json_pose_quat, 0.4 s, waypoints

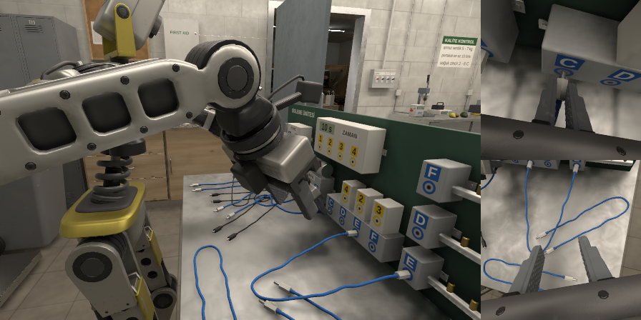R 341 -394 286, 53 24 -81, 42 -91 0, 45. L 611 -44 65, 67 1 -74, 1 -100 0, 12. Base. Camera 198 -696 445, 20 94 -29, 98 -20 1
{"right": {"position": [0.341, -0.394, 0.286], "rotation": [0.066, -0.929, -0.205, -0.300], "gripper": 0.045}, "left": {"position": [0.611, -0.044, 0.065], "rotation": [0.002, -0.934, -0.004, -0.357], "gripper": 0.012}, "base": [0.000, 0.000, 0.000]}

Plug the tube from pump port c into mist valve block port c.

{"right": {"position": [0.342, -0.394, 0.286]}, "left": {"position": [0.625, -0.040, 0.066], "rotation": [0.004, -0.930, -0.007, -0.368], "gripper": 0.000}}
